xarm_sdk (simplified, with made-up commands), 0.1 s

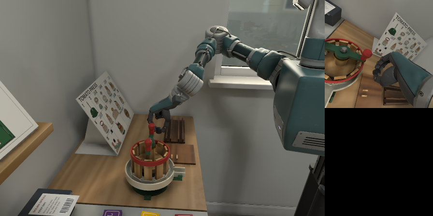R 495 -66 167, 1 -1 -100, 100 -7 1, 17, tips 15 31 124, 24 63 125, 6 63 125, -10 42 56, -22 41 51. Base. Camera 292 682 609, 23 -88 -42, -97 -26 2
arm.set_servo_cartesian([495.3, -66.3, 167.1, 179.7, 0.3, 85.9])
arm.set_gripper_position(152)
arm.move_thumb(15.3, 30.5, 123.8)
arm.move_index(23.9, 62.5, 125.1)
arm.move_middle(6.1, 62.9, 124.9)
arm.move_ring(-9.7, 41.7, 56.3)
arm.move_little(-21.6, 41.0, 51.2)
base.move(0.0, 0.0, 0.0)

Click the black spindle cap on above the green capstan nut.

arm.set_servo_cartesian([495.6, -54.5, 218.9, 180.2, 0.1, 90.9])
arm.set_gripper_position(20)
arm.move_thumb(16.1, 39.5, 121.6)
arm.move_index(23.2, 58.0, 123.9)
arm.move_middle(5.9, 58.3, 123.4)
arm.move_ring(-10.2, 42.2, 55.7)
arm.move_little(-21.5, 41.8, 50.4)
